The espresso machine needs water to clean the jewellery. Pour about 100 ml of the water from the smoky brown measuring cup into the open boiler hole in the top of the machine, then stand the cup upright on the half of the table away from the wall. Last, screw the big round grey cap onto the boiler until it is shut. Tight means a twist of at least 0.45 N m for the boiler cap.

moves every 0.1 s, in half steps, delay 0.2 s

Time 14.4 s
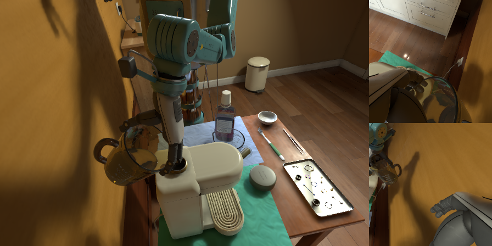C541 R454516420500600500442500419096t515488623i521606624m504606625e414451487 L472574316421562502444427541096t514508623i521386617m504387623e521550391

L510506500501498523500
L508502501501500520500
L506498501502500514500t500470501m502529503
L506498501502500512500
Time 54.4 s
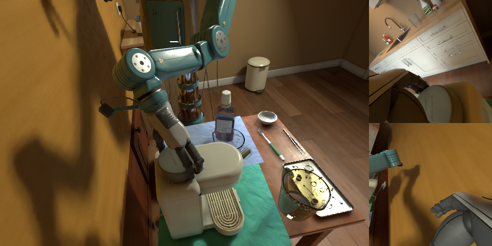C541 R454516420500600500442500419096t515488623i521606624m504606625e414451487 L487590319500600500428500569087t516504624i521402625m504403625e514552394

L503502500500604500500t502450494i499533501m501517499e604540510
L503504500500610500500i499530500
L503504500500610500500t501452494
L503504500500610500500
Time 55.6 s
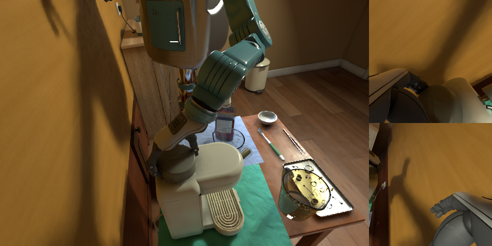C541 R454516420500600500442500419096t515488623i521606624m504606625e414451487 L488590319500600500594500535082t521501625i521404626m503405625e542549389

L499506498500532500500
L500506500501526502500t490452493
hold
Lt489452493i501528501
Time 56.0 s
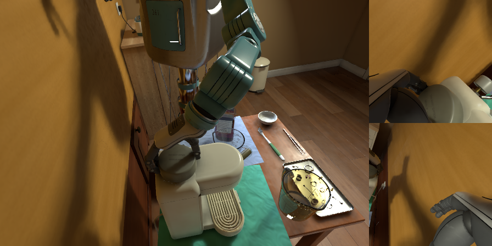C541 R454516420500600500442500419096t515488623i521606624m504606625e414451487 L488590319501600499599500514081t522501625i520404626m503405625e536543386

L498506501500506500500
Lt488452493
hold
hold
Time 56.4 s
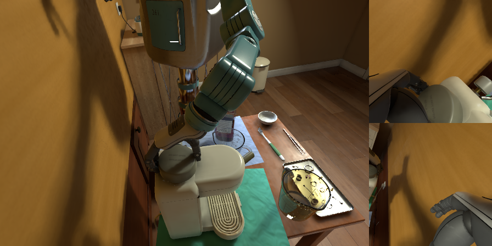C541 R454516420500600500442500419096t515488623i521606624m504606625e414451487 L488590319500600499599500511082t520501625i520404626m503405625e535541385

hold
hold
hold
Lt491453493i501528501m502517499
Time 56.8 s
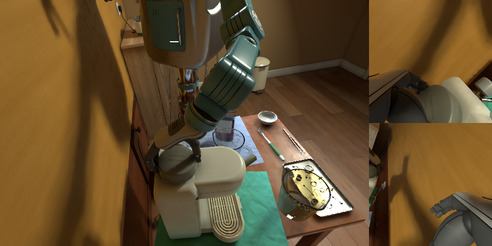C541 R454516420500600500442500419096t515488623i521606624m504606625e414451487 L488590319500600499599500511082t517501625i521404626m504405625e535541385

hold
Lt494476500i500514502m501508500
Lt501500500i499500500m499500500
L498506501501504502500t500501500i499499500m500499500
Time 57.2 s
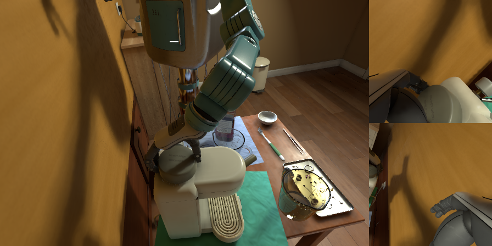C541 R454516420500600500442500419096t515488623i521606624m504606625e414451487 L488590319500600499599500511082t517501625i522404626m504405625e535541385

L500504503503502500500t500501500i500498500m500498500
L500504503502500499500t499500500i500498500m500497500
L500502503500498500500t499501500i500498500m500497500
L501492502t499507499i500492498m500491500
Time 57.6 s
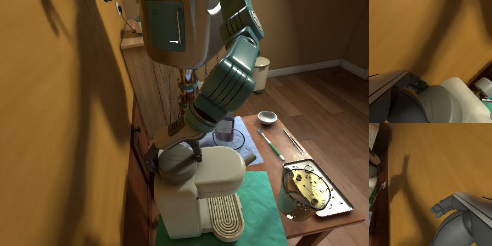C541 R454516420500600500442500419096t515488623i521606624m504606625e414451487 L487590319500600500599500510088t517505624i521401626m504403625e535541385

L500472500t498515495i500485493m500487497
L503448503500498500500t499513496i501485493
L509430514500494500500t499507497i500494497m501493497
L523428531500486500500i500499499
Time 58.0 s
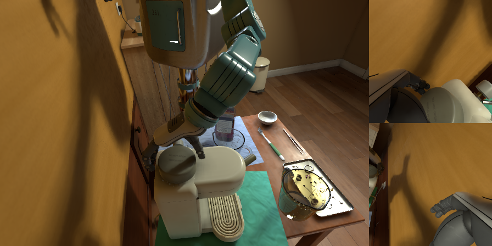C541 R454516420500600500442500419096t515488623i521606624m504606625e414451487 L488587319500600500599500511096t516514622i521390623m503392624e536542385

L534436547500478500500i500500499
L543448561501472502500
L546454565501470502500
L541462559503474500500
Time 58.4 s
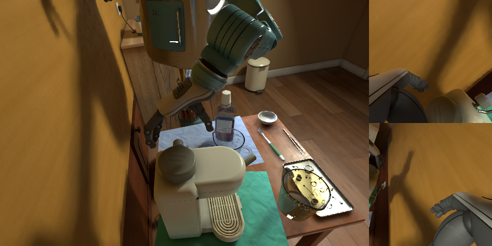C541 R454516420500600500442500419096t515488623i521606624m504606625e414451487 L493573327500600499597500523096t515518620i521391623m504388622e548545387

L531470547503480500500
L519482529502486499500
L507492512
hold
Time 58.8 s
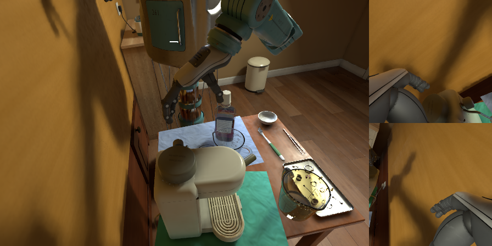C541 R454516420500600500442500419096t515488623i521606624m504606625e414451487 L501565338500600500592500540096t515518620i521392623m504388622e563548394

L500500500501500502500
hold
hold
hold
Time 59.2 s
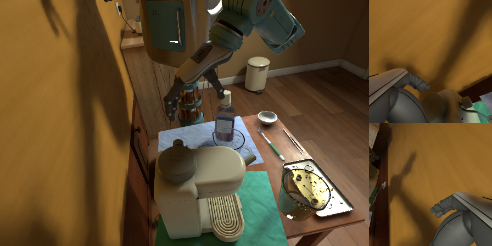C541 R454516420500600500442500419096t515488623i521606624m504606625e414451487 L501565339500600500591500542096t515518620i521392623m504388622e565548395

hold
hold
hold
hold
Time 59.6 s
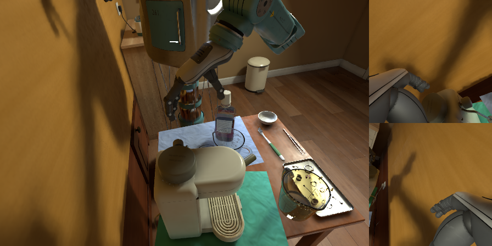C541 R454516420500600500442500419096t515488623i521606624m504606625e414451487 L501565339500600500591500542096t515518620i521392623m504388622e565548395

hold
hold
hold
hold
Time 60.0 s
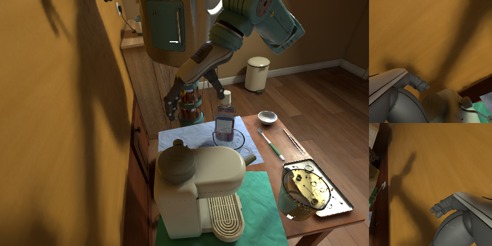C541 R454516420500600500442500419096t515488623i521606624m504606625e414451487 L501565339500600500591500542096t515518620i521392623m504388622e565548395

hold
hold
hold
hold
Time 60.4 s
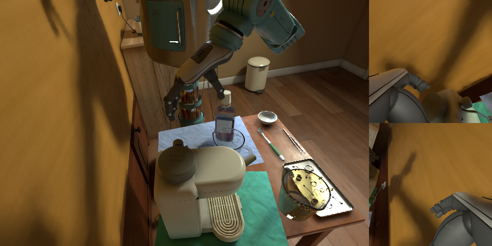C541 R454516420500600500442500419096t515488623i521606624m504606625e414451487 L501565339500600500591500542096t515518620i521392623m504388622e565548395

done
